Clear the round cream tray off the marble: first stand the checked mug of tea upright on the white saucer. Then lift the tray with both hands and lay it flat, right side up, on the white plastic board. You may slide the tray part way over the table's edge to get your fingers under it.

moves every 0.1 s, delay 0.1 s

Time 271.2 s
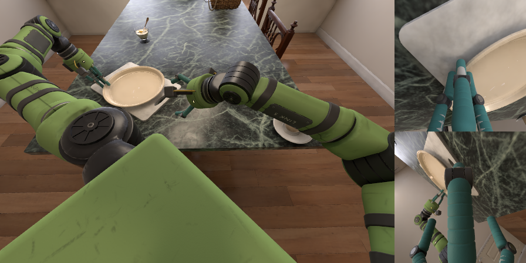C559 R487583329442565550549576458102e579555264 L391607376528596503545484588017e399551309

hold
hold
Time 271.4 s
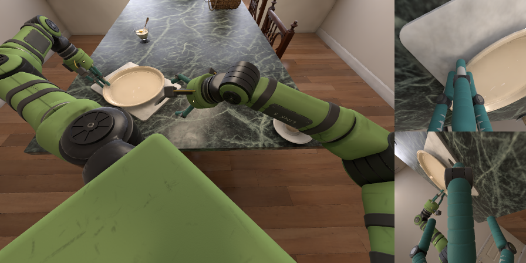C559 R487583329442565550549576458102e579555264 L391607376528596503545484588017e399551309

L499501500499500502518
L498500500499500502535
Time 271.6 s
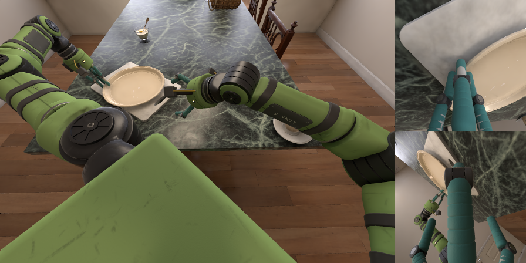C559 R487583329442565550549576458102e579555264 L391607376528596503545484588017e399551309

hold
L500498500
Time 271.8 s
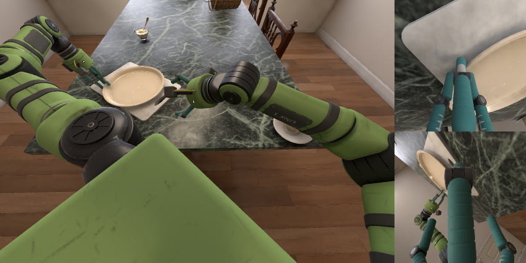C559 R487583329442565550549576458102e579555263 L390607376527596503545485588034e400550309

L500498500500500500500
hold
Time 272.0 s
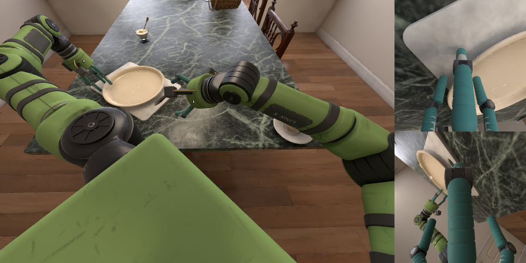C559 R488583329442565550549576458102e579555263 L390607376527596503545485588052e400550309

L500498500
L499495500
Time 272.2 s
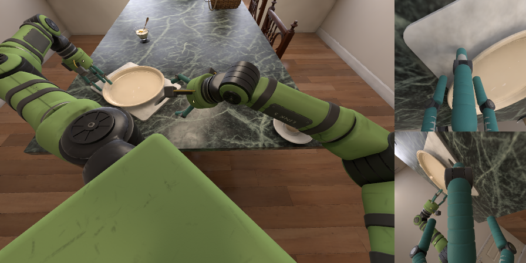C559 R487583329442565550549576458102e579555263 L390606376527596503545485588052e400550309

L498486500
L496475500500500500513
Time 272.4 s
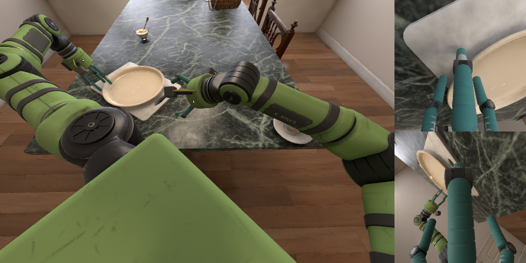C559 R488583329442565550549576458102e579555263 L390606376527596503545485588052e400550309

L496464500
L498457500500500500538
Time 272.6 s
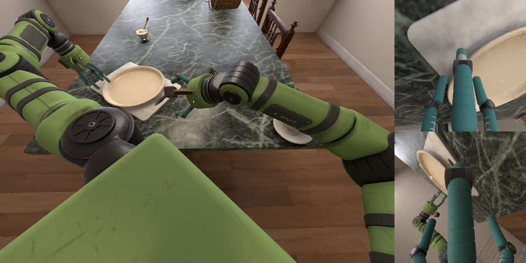C559 R488583329442565550549576458102e579555263 L389602376527596503545485588052e400549310

L499458499
L500463500500500500524
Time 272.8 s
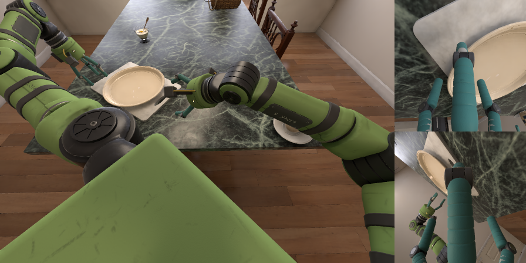C559 R488583329442565550549576458102e579555263 L389595376527596503545485588078e401547310

L500475500
L501486500
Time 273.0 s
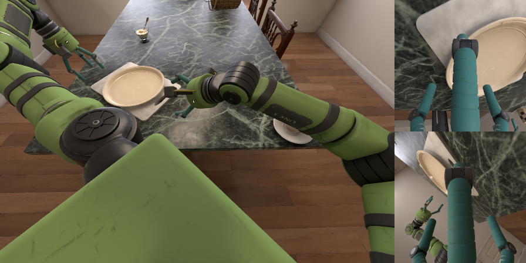C559 R487583329442565550549576458102e579555263 L388588376527596503545485588100e401546312

hold
hold
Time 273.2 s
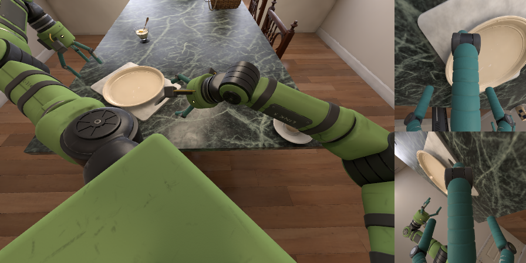C559 R487583329442565550549576458102e579555263 L388585376527596503545485588102e402545312

hold
hold
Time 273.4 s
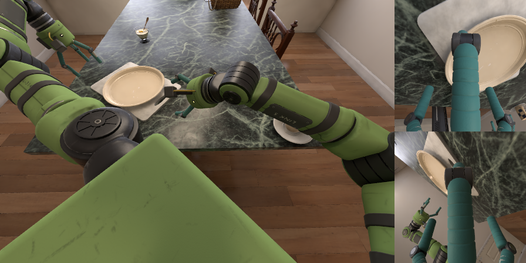C559 R487583329442565550549576458102e579555263 L389585376527596503545485588102e402545312

hold
hold
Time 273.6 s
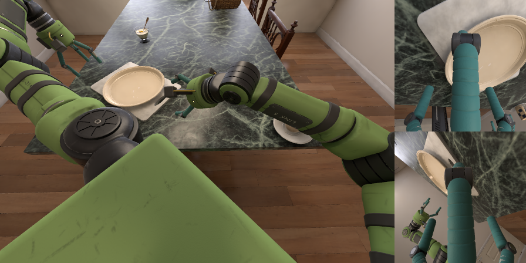C559 R487583329442565550549576458102e579555263 L389585376527596503545485588102e402545312

hold
hold
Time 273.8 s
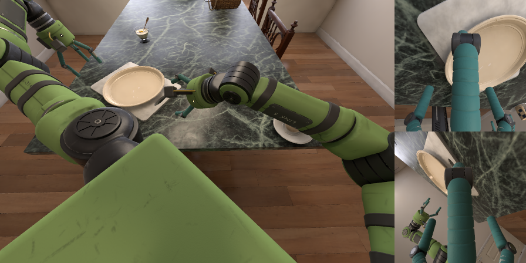C559 R487583329442565550549576458102e579555263 L389585376527596503545485588102e402545312

hold
hold
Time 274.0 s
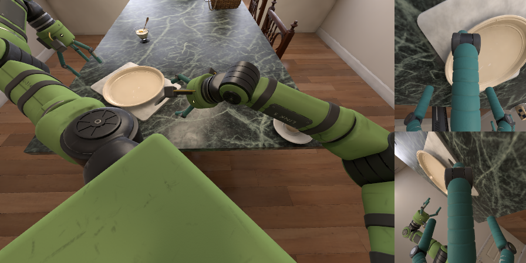C559 R488583329442565550549576458102e579555263 L389585376527596503545485588102e402545312

hold
hold
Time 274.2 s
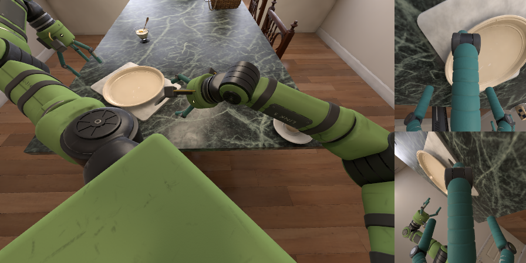C559 R488583329442565550549576458102e579555263 L389585376527596503545485588102e402545312

hold
hold
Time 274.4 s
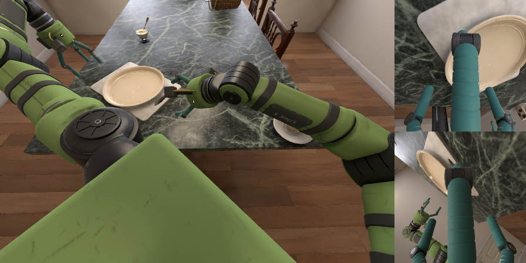C559 R488583329442565550549576458102e579555263 L389585376527596503545485588102e402545312

hold
hold
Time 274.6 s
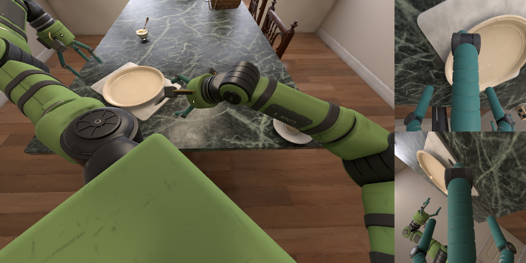C559 R488583329442565550549576458102e579555263 L389585376527596503545485588102e402545312

done
